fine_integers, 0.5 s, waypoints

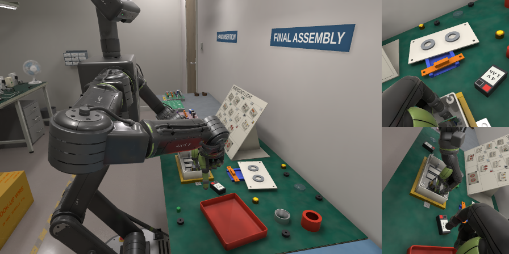R 296 -304 151, 0 0 -100, 28 96 0, 51, tips 15 2 124, 15 92 125, 6 43 74, -10 40 66, -21 39 60. L 327 -82 38, -9 -30 -95, -99 -3 10, 0, tips 15 -42 124, 17 -54 125, 6 -44 67, -10 -42 59, -22 -40 53. Base. Camera 138 -908 564, 17 91 -37, 98 -19 -1
29639,-30423,15072,-4378,-31076,-58,5087,1476,151,12430,1487,9171,12541,649,4305,7392,-974,4019,6594,-2144,3891,5953,32743,-8189,3849,20585,-19759,2115,0,1488,-4151,12416,1670,-5440,12498,635,-4419,6709,-964,-4163,5877,-2173,-4026,5329,0,0,0

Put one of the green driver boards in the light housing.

29649,-30429,15066,-4378,-31074,-66,5077,1471,163,12432,1491,9192,12539,642,4337,7316,-979,4023,6573,-2128,3900,5951,32782,-8098,3183,20590,-19784,2150,0,1589,-4805,12214,1769,-4795,12299,634,-4418,6718,-971,-4150,5934,-2141,-4029,5357,-3,-1,3
